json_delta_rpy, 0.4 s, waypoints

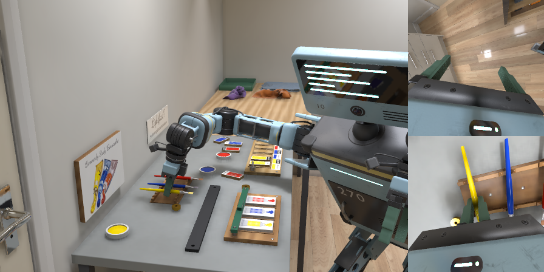R 522 -492 32, 15 -19 -97, -76 -65 1, 11. L 448 257 174, 40 1 -92, -90 -17 -40, 110. Base. Camera 1233 638 644, -58 -76 -30, -79 61 -1

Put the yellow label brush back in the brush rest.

{"right": {"position": {"x": -1.2, "y": -1.6, "z": -16.0}, "rotation": {"roll": 0.1, "pitch": 0.0, "yaw": 0.1}, "grip": 0.00}, "left": {"position": {"x": 0.9, "y": 0.3, "z": -0.1}, "rotation": {"roll": -0.4, "pitch": 0.0, "yaw": 0.0}}}
